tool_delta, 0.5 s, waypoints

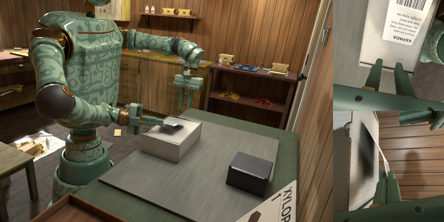R 3 385 856, 100 9 4, 8 -98 16, 0. L 102 350 968, -6 99 -12, -89 0 45, 24. Base. Camera 519, 3 37 93, 100 -7 0

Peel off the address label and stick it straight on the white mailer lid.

R503477502500500500501 L500500500 B500500500
